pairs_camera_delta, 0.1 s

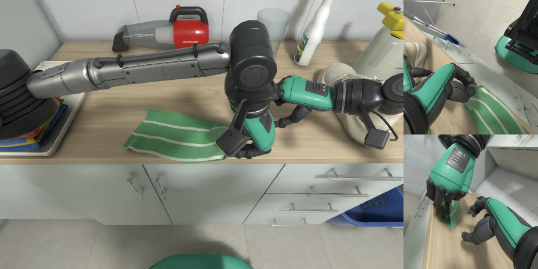R 148 -44 452, -45 36 81, -80 -58 -18, 49, tips 15 15 124, 23 79 125, 6 79 125, -10 40 66, -21 39 59. L 64 29 411, -40 32 86, -86 -45 -24, 0, tips 15 -40 124, 23 -54 125, 5 -52 124, -10 -43 56, -22 -41 51. Base. Head 0 46. Camera 1292, 0 -60 -80

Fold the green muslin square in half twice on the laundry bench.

R: position x=+0 y=+0 z=+0 grip=-1 thumb thumb_x=+0 thumb_y=+0 thumb_z=+0 index index_x=+0 index_y=-1 index_z=+0 middle middle_x=+0 middle_y=+1 middle_z=+0 ring ring_x=+0 ring_y=+0 ring_z=+0 little little_x=+0 little_y=+0 little_z=+0 | L: position x=-2 y=-1 z=-5 rotation rx=+0.5 ry=+2.7 rz=-1.4 thumb thumb_x=+3 thumb_y=-22 thumb_z=-10 index index_x=-2 index_y=+12 index_z=-5 middle middle_x=+0 middle_y=+9 middle_z=-5 ring ring_x=+0 ring_y=+0 ring_z=+0 little little_x=+0 little_y=+0 little_z=+0 | base forward=+0 left=+0 turn_left=+0.0
